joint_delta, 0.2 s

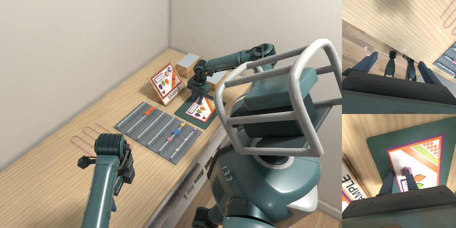R joints 25 99 -55 92 -81 61 -80, 305 -582 14, 0 2 -100, -96 28 0, 32. L joints 101 35 -83 109 -77 100 -104, 402 110 229, 0 0 -100, 0 -100 0, 110. Torso joints 421. Base. Camera 173 421 920, 18 -68 -71, -96 -29 2

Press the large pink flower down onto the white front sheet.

R497495497496497494499499 L500498500498500500500500 B500500500
